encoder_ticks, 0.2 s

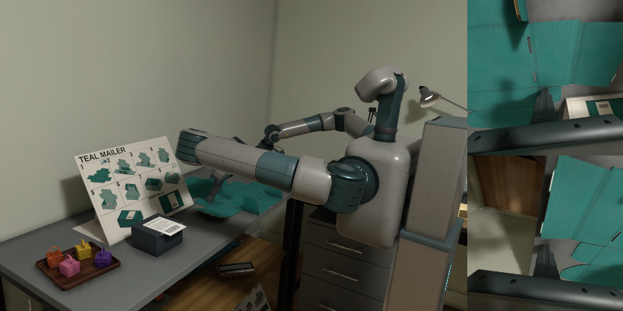R joints 103 46 -114 94 -100 56 -137, 748 -295 796, 42 7 -91, -18 98 -1, 0. L joints 98 21 -105 103 -111 78 -83, 678 67 799, 42 8 -91, -19 98 0, 0. Torso joints 542. Camera -251 1096 1369, 60 -75 -27, -77 -63 5
3215,2566,757,3121,912,2681,487,0,3166,2289,855,3215,789,2939,1099,0,542

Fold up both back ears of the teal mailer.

3213,2555,758,3124,910,2684,501,0,3160,2275,856,3200,790,2936,1098,0,541
